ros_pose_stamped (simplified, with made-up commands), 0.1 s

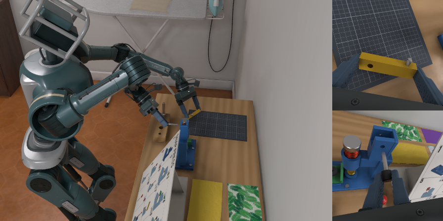R 438 -57 206, 60 -52 -62, -21 -84 50, 15. L 609 204 48, 33 -48 -82, -72 -69 11, 91. Base. Camera 297 -1214 1173, 10 79 -61, 99 -12 1
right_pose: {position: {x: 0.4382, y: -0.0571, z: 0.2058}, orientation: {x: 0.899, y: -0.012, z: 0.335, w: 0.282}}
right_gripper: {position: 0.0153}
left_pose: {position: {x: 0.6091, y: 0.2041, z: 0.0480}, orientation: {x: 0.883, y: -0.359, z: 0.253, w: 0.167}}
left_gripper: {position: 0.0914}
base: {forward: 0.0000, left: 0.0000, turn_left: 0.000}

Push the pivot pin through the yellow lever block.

right_pose: {position: {x: 0.4380, y: -0.0571, z: 0.2060}, orientation: {x: 0.898, y: -0.012, z: 0.336, w: 0.283}}
right_gripper: {position: 0.0000}
left_pose: {position: {x: 0.6179, y: 0.2035, z: 0.0504}, orientation: {x: 0.828, y: -0.395, z: 0.338, w: 0.211}}
left_gripper: {position: 0.0817}
